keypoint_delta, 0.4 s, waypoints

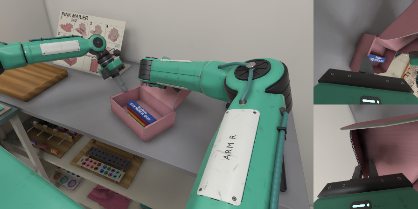R 92 419 750, 48 47 74, -37 87 -32, 20. L -120 490 738, 53 80 -29, 67 -60 -43, 0. Base. Camera 1423, 3 61 79, 100 -4 0

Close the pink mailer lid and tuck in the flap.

R506453507498527497457561461 L502509499500500498494505502 B500500500
